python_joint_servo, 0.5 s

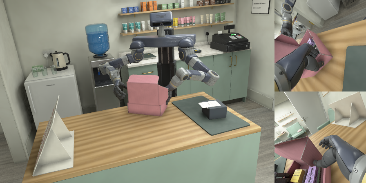R joints 59 74 -90 96 70 -21 74, 600 -117 1006, 24 86 -46, 97 -23 6, 61, tips 15 9 124, 21 85 126, 4 85 125, -12 85 122, -27 87 109. L joints 44 64 -69 86 90 -80 -70, 505 119 904, 24 -5 -97, 18 98 0, 3, tips 15 -37 124, 20 -55 125, 3 -54 125, -12 -52 121, -27 -52 110. Torso joints 529. Base. Camera 1919 463 1555, -87 -34 -35, -33 94 -8
right.servo_j([1.035, 1.290, -1.567, 1.679, 1.225, -0.370, 1.290])
right.gripper.move(0.061)
right.move_thumb(0.015, 0.009, 0.124)
right.move_index(0.021, 0.085, 0.126)
right.move_middle(0.004, 0.085, 0.125)
right.move_ring(-0.012, 0.085, 0.122)
right.move_little(-0.027, 0.087, 0.109)
left.servo_j([0.764, 1.117, -1.201, 1.504, 1.579, -1.400, -1.225])
left.gripper.move(0.003)
left.move_thumb(0.015, -0.037, 0.124)
left.move_index(0.020, -0.055, 0.125)
left.move_middle(0.003, -0.054, 0.125)
left.move_ring(-0.012, -0.052, 0.121)
left.move_little(-0.027, -0.052, 0.110)
torso.move(0.529)
base.move(0.000, 0.000, 0.000)

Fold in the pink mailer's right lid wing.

right.servo_j([0.935, 1.331, -1.541, 1.629, 1.250, -0.431, 1.349])
right.gripper.move(0.007)
right.move_thumb(0.018, 0.049, 0.116)
right.move_index(0.021, 0.063, 0.122)
right.move_middle(0.004, 0.071, 0.123)
right.move_ring(-0.012, 0.077, 0.122)
right.move_little(-0.027, 0.079, 0.109)
left.servo_j([0.764, 1.108, -1.209, 1.496, 1.573, -1.396, -1.230])
left.gripper.move(0.000)
left.move_thumb(0.019, -0.074, 0.104)
left.move_index(0.020, -0.033, 0.114)
left.move_middle(0.005, -0.044, 0.119)
left.move_ring(-0.012, -0.047, 0.118)
